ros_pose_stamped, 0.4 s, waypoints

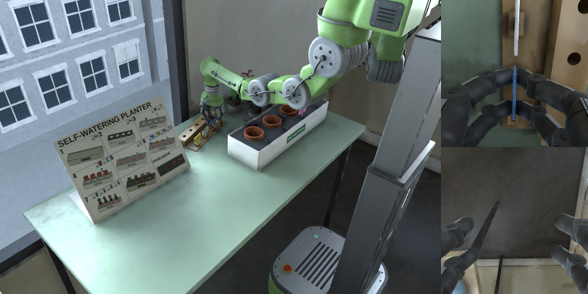R 249 -569 1000, -1 -1 -100, 100 0 -1, 77, tips 18 -46 147, 18 47 147, -18 47 147, -18 -47 147. L 625 114 858, 0 -1 -100, 97 24 0, 0, tips 19 6 145, 18 -6 146, -18 -6 146, -18 6 146. Base. Camera -309 1069 1744, 54 -58 -61, -73 -68 0
right_pose: {position: {x: 0.2487, y: -0.5694, z: 0.9999}, orientation: {x: 0.708, y: 0.706, z: -0.005, w: 0.000}}
right_gripper: {position: 0.0774}
right_thumb: {thumb_x: 0.0182, thumb_y: -0.0464, thumb_z: 0.1466}
right_index: {index_x: 0.0184, index_y: 0.0471, index_z: 0.1471}
right_middle: {middle_x: -0.0184, middle_y: 0.0467, middle_z: 0.1466}
right_ring: {ring_x: -0.0184, ring_y: -0.0466, ring_z: 0.1465}
left_pose: {position: {x: 0.6252, y: 0.1140, z: 0.8579}, orientation: {x: 0.617, y: 0.787, z: -0.001, w: 0.003}}
left_gripper: {position: 0.0000}
left_thumb: {thumb_x: 0.0186, thumb_y: 0.0059, thumb_z: 0.1454}
left_index: {index_x: 0.0184, index_y: -0.0063, index_z: 0.1459}
left_middle: {middle_x: -0.0184, middle_y: -0.0063, middle_z: 0.1458}
left_ring: {ring_x: -0.0184, ring_y: 0.0058, ring_z: 0.1460}
base: {forward: 0.0000, left: 0.0000, turn_left: 0.000}

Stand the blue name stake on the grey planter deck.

right_pose: {position: {x: 0.2485, y: -0.5694, z: 0.9998}, orientation: {x: 0.708, y: 0.706, z: -0.005, w: 0.000}}
right_gripper: {position: 0.0770}
right_thumb: {thumb_x: 0.0180, thumb_y: -0.0466, thumb_z: 0.1466}
right_index: {index_x: 0.0184, index_y: 0.0467, index_z: 0.1471}
right_middle: {middle_x: -0.0184, middle_y: 0.0472, middle_z: 0.1465}
right_ring: {ring_x: -0.0184, ring_y: -0.0463, ring_z: 0.1465}
left_pose: {position: {x: 0.5933, y: 0.1139, z: 0.8827}, orientation: {x: 0.617, y: 0.787, z: -0.001, w: 0.003}}
left_thumb: {thumb_x: 0.0186, thumb_y: -0.0199, thumb_z: 0.1283}
left_index: {index_x: 0.0184, index_y: 0.0313, index_z: 0.1177}
left_middle: {middle_x: -0.0184, middle_y: 0.0309, middle_z: 0.1177}
left_ring: {ring_x: -0.0184, ring_y: -0.0321, ring_z: 0.1172}
base: {forward: 0.0001, left: 0.0000, turn_left: 0.000}
